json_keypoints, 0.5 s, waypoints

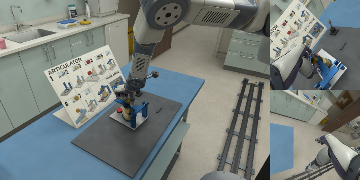R 583 2 538, 0 0 -100, 100 0 0, 96, tips 15 -12 123, 21 106 124, 4 106 125, -13 107 122, -28 104 102. L 350 556 102, 0 0 -100, -98 -18 0, 11, tips 18 -28 106, 18 -64 107, 6 -44 64, -10 -42 56, -22 -41 51. Base. Camera -318 792 630, 78 -32 -54, -38 -92 0
{"right": {"points": [582.9, 2.1, 657.7, 524.8, 2.2, 537.7, 640.8, 2.2, 537.7], "thumb": [14.9, -12.0, 123.1], "index": [21.1, 105.6, 124.2], "middle": [3.9, 106.3, 125.3], "ring": [-12.5, 106.7, 121.6], "little": [-28.1, 104.4, 102.2]}, "left": {"points": [350.1, 555.8, 221.9, 334.7, 553.2, 101.9, 365.1, 558.8, 101.9], "thumb": [18.2, -28.2, 106.3], "index": [17.6, -64.4, 107.4], "middle": [6.4, -43.9, 63.7], "ring": [-10.2, -41.7, 56.4], "little": [-21.5, -40.6, 51.4]}, "base": [0.0, 0.0, 0.000]}

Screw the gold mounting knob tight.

{"right": {"points": [582.8, 1.8, 657.8, 524.8, 1.8, 537.8, 640.8, 1.8, 537.8]}, "left": {"points": [351.3, 555.8, 221.9, 341.1, 555.3, 101.9, 361.1, 555.9, 101.9], "thumb": [18.5, -39.0, 101.5], "index": [19.7, -52.0, 101.7], "middle": [6.4, -44.7, 63.1], "ring": [-10.5, -41.9, 56.0], "little": [-21.1, -40.4, 51.5]}}
